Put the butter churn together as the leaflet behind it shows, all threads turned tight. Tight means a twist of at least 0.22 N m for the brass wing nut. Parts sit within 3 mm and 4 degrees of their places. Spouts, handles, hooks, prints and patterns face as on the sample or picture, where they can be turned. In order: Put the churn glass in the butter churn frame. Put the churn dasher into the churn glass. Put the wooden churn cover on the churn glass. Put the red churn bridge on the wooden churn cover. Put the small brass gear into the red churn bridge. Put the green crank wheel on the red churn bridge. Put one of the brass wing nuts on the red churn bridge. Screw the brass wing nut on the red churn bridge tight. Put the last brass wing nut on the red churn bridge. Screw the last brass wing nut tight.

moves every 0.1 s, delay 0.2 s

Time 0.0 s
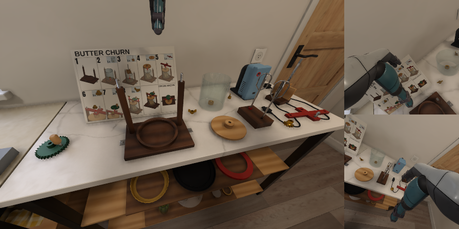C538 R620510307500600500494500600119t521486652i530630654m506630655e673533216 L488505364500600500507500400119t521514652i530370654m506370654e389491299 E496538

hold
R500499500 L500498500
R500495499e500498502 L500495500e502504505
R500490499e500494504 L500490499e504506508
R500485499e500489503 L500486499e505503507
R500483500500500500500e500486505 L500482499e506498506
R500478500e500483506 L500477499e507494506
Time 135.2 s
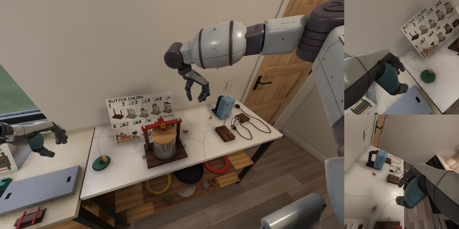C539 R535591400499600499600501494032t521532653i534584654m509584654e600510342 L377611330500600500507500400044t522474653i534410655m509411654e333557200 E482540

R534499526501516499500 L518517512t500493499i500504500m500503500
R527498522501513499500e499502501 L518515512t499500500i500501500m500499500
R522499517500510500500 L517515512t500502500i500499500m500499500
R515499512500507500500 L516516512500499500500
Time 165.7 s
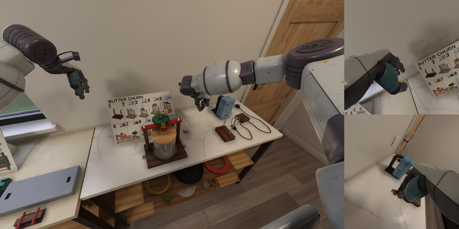C539 R547627420509599505588490547000t522549653i526567655m508556579e605527344 L390574382500600500534500406036t521470653i534414655m509414654e348560262 E482540

R479481486500480500500
R478480487500479501500e512488491
R479482486500479501500e512488490
R479481485500480501500
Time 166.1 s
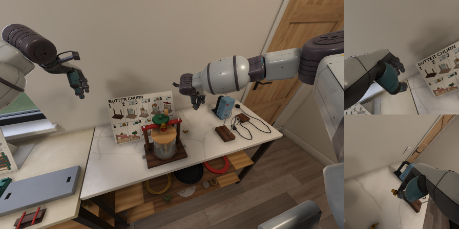C539 R538618415508599507570490570000t522549653i526567655m508556579e610523341 L390574382500600500534500406036t521470653i534414655m509414654e348560263 E482540

R478480486500480500500t504516494
R478482486499479500500
R478482486499479501500e512492491
R479481486500479501500e512491490
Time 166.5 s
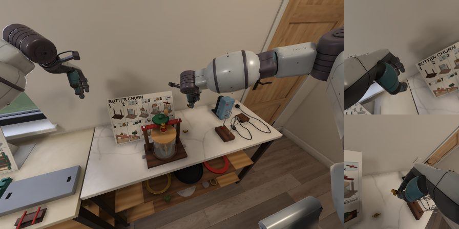C539 R529611410505599509547490587000t522549653i526567655m508556579e614520338 L390574382500600500534500406036t521470653i534414655m509414654e348561263 E482540

R479481486500480501500e510492491
R479479487500480501500e511493490
R479480486500479501500e509494491
R478481486500479500500
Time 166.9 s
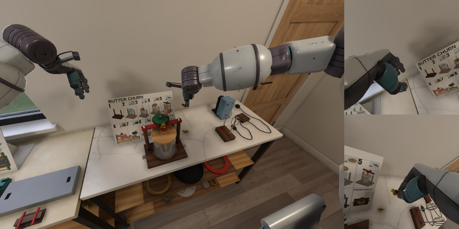C539 R520603403502600510520490597000t522549653i526567655m508556579e618516333 L390573382500600500534500406036t521470653i534414655m509414654e348560262 E482540

R478482486500479500500
R478481487499479501500
R479481487499480501500
R479482486499480501500e505493494
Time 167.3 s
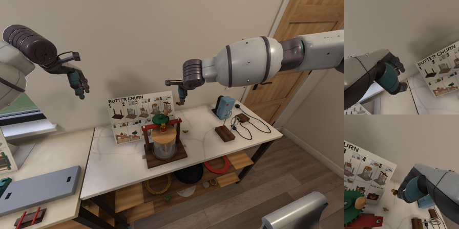C539 R511595398500599510491490599000t522549653i526567655m508556579e622514330 L390574382500600500534500406036t521470653i534414655m509414654e348560262 E482540

R478482486500479501500e504491494
R478483486500479501500
R479486486500479501500
R479489487499479501500
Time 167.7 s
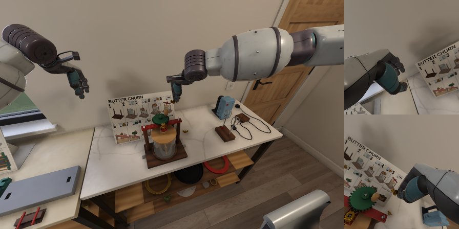C539 R502588392497600509463490592000t522549653i526567655m508556579e623511329 L390574382500600500534500406036t521470653i534414655m509414654e348560263 E482540

R478491488499479500500
R478494487499480500500e494495503
R478498486500480501500e494496503
R478502487500479501500
